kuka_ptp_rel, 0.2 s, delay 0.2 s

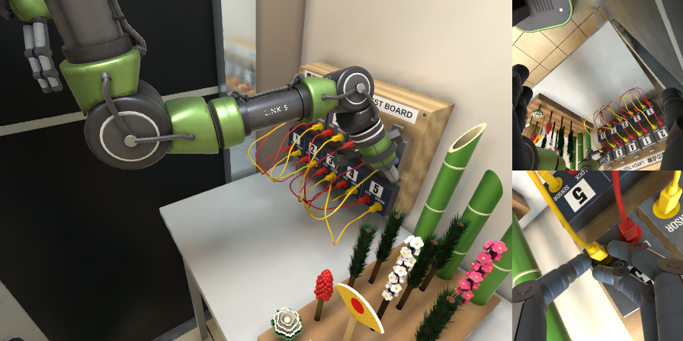R joints 72 -1 98 -24 -68 -54, 235 -725 1025, 45 -60 -66, 87 15 47, 8, tips 0 -15 144, 12 18 146, -12 1 140. L joints -60 -2 140 -25 -94 -144, 309 -92 1223, 8 -21 -97, 96 -26 14, 126, tips 0 75 145, 12 -74 147, -12 -74 147. Torso joints 836. Base. Camera -282 -404 1370, 83 -4 -56, -5 -100 0

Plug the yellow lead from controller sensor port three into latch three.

R: PTP_REL {A1 -0.54, A2 -1.14, A3 1.19, A4 -1.58, A5 0.01, A6 0.02}
R: GRIP(24.9)
R: SET_middle({middle_x 0.0, middle_y 5.9, middle_z 1.2})
